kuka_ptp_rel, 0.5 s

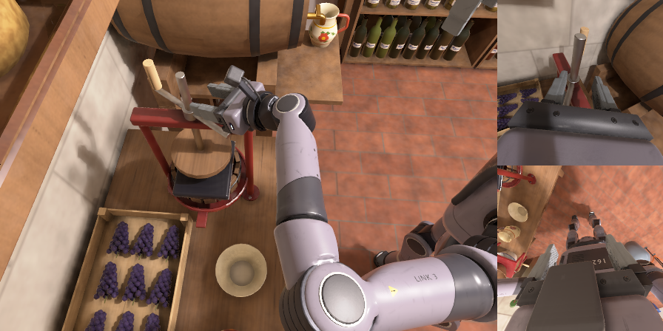R joints 156 -3 -117 60 -20 104 -125, 341 6 643, 0 0 -100, 0 -100 0, 94. L joints 128 59 -125 107 -140 58 84, 601 375 480, 89 26 -38, 28 -96 0, 48. Torso joints 435. Camera 215 577 987, 37 -29 -88, -65 -76 -2

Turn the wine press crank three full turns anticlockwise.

R: PTP_REL {A1 0.03, A2 0.08, A3 0.00, A4 0.13, A5 0.00, A6 -0.06, A7 0.00}
L: PTP_REL {A1 0.36, A2 14.32, A3 -0.43, A4 -10.88, A5 24.90, A6 -30.58, A7 -44.46}
L: GRIP(52.8)
